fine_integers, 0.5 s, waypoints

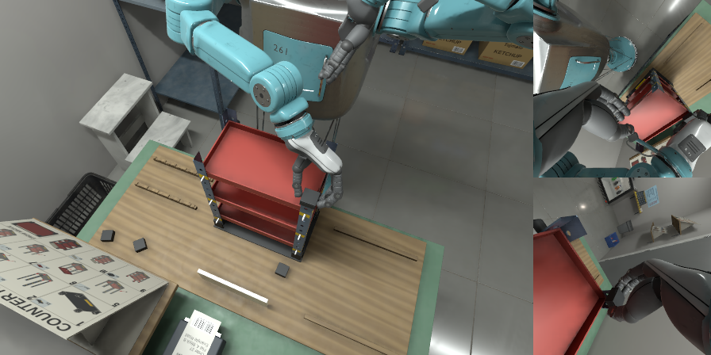R 535 182 1222, 45 1 -89, 1 100 2, 32, tips 15 22 124, 24 69 126, 6 69 126. L 349 137 1358, 80 -27 -54, 59 15 80, 16, tips 15 -31 125, 24 -62 125, 6 -62 125. Base. Camera 834 218 1785, -46 -20 -86, -39 92 -1
53463,18228,122201,127,26775,199,3213,1470,2218,12449,2404,6925,12552,648,6936,12562,34904,13715,135836,15355,15563,5273,1626,1465,-3084,12452,2360,-6172,12498,602,-6249,12535,0,0,0

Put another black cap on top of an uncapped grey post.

51839,18076,126143,128,26772,197,4343,1469,1717,12449,2404,7598,12549,647,7597,12557,34046,13231,139932,14197,15010,3498,1643,1479,-3015,12379,2364,-6178,12496,600,-6257,12533,1,0,0
